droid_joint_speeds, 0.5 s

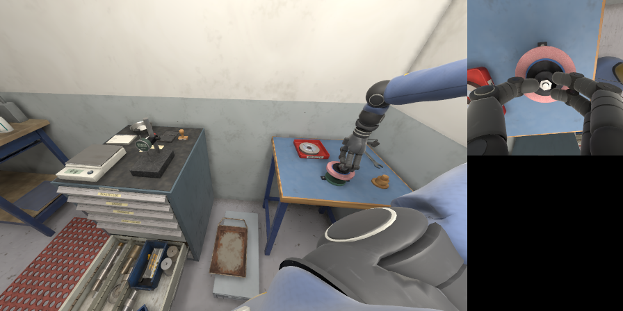R joints 27 123 -55 114 -58 17 -36, 333 -822 100, -1 0 -100, -67 74 0, 19, tips 0 -21 158, 15 21 160, -15 20 160. Torso joints 652. Base. Head -32 38. Camera 126 -54 629, 67 -41 -63, -52 -85 0

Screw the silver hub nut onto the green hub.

[-0.01, -0.01, 0.00, 0.00, 0.00, 0.00, -0.02, 0.94, 0.000, 0.007, 0.001, 0.000, -0.009, 0.000, 0.000, -0.010, 0.000, 0.000, 0.000, 0.000, 0.000, 0.00, 0.00]
